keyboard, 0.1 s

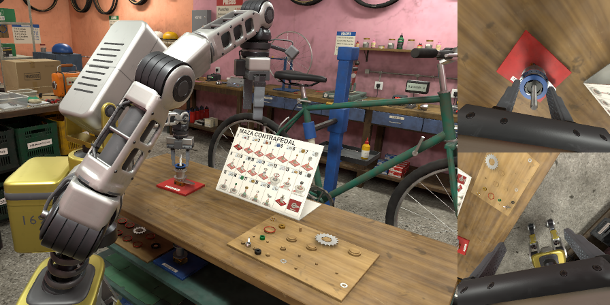R 61 164 857, 0 100 0, 14 0 -99, 110. L -196 546 1529, 0 100 0, 99 0 -11, 50. Base. Camera 661, 1 31 95, 100 -3 0

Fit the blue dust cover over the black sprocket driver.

L> f2 z14
